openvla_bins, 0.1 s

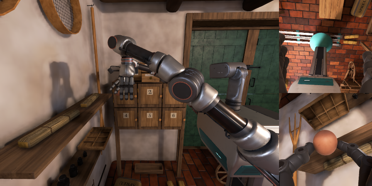R -162 -11 994, -44 88 19, -38 1 -92, 36, tips 0 -28 145, 23 90 139, 0 26 146, -23 90 139. L -59 0 649, 1 97 23, 2 -23 97, 126, tips 0 76 145, 23 -74 147, 0 -74 147, -23 -74 147. Base. Camera 633, -1 -97 -23

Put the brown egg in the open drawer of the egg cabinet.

128 121 126 128 128 128 43 128 128 128 128 128 128 128 128 128 128 128 128 128 121 127 128 128 128 255 128 128 128 128 128 128 128 128 128 128 128 128 128 128 128
